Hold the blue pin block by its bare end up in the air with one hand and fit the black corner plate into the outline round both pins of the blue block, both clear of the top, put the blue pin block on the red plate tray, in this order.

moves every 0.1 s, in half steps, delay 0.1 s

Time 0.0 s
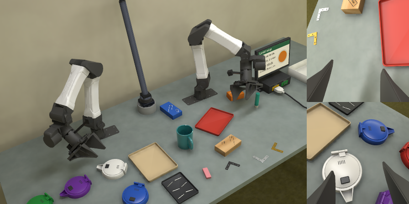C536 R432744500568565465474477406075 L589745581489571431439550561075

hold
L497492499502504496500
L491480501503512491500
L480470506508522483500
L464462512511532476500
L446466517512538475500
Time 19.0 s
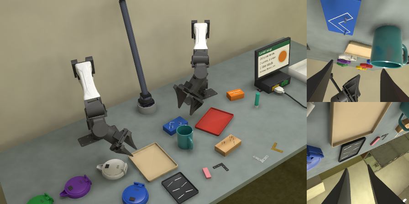C536 R468747500577562487548458577030 L520745565438566458560505420075

R633504491476462504500 L471558543495504503500
R637508493476462504500 L478560532497502502500
R635514497476460504500 L484558520
R634520500477460506500 L491550511503500501500
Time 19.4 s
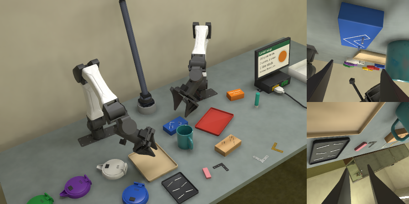C536 R489748500577563497530469590030 L515754572435563458558505418075

R633524501478460507500 L494534506
R636526498477460506500
R635528501477460506500
R631532502480460506500
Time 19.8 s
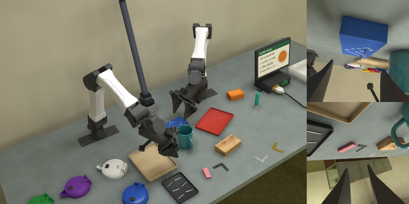C536 R511752500575566506508481598030 L514758573435563458557505418075

R626536505480460506500
R621540506480460506500
R609544509480460506500
R595548509481464508500
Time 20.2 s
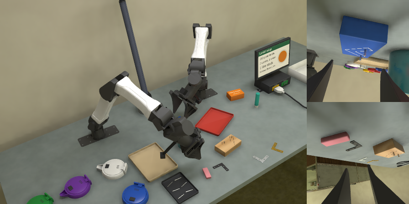C536 R533756500571569515485493599030 L514759573435563458557505418075

R572550510487474506500
R549548508492484506500
R526538507
R514524503497496502500
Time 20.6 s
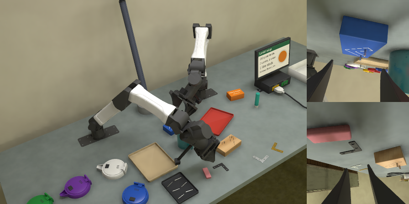C536 R544762501567572520471500596030 L514759573435563458557505418075

hold
hold
R516518502501500504500 L499524503503498498500
R527528504503502505500 L501538504
R531538506506504508500 L499548506505498497500
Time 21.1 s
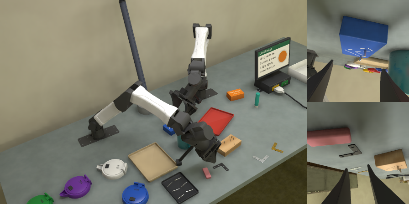C536 R546764501566572521471500596030 L514759573435563458558505418075

R524544508507504510500 L498550504
R522542504 L498546501
R521538503501502502500 L498544501
R514536503501502502500 L498536501
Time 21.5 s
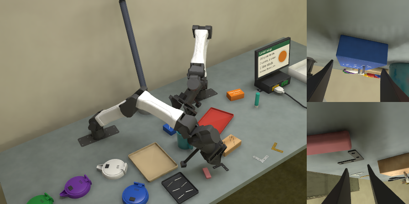C536 R550769502564574522472496596030 L514766573436565459558506419075

R505542504 L498526501
R499548506502500506500
R496550508503500508500 L499512503
hold
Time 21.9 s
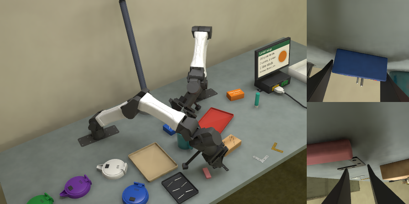C536 R552772502564573522472496596030 L513770573436565459558506419075

L501508504
hold
R494538506503500508483 L501506504502500499460
L501506504502500499460
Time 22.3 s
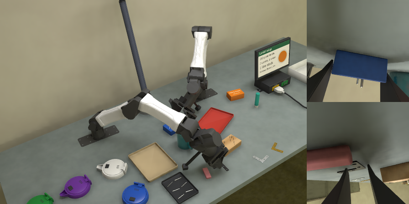C536 R552773503564574522472495596030 L513771573436564459558506419074

L501506504502500499460
L501506504502498499490
R497538502500502507496 L501506504502498499490
L501506504502498499490
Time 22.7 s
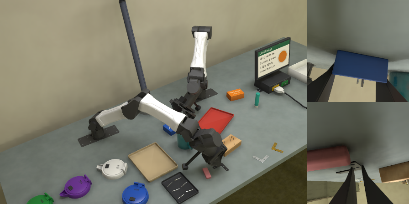C536 R552773503564574523472494596012 L513771573436564459558506419062

hold
R494538502
R494538502502502506497
R495538503
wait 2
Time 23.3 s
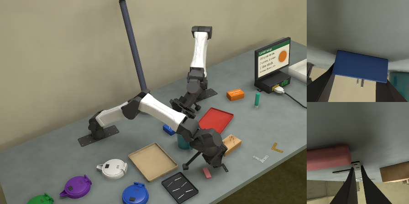C536 R552773503564573522472495596012 L513771573436564459558506419062

hold
R497488507499500503494 L499472491496500501500
R496442512499500498494 L497440481491502504500
R486408529499496498494 L496414476489504505500
R474380544499494498500 L496396469484508506500
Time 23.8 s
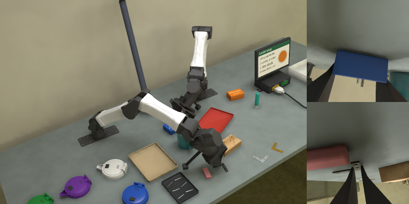C536 R551772504564574523472494596011 L514769574436565460558507419062

R464364558497486495500 L500398471484514506500
R456366570497480492500 L503408476489520505500
R446386581498474494500 L505422482492524506500
R439412593502472499500 L506434484492526506500
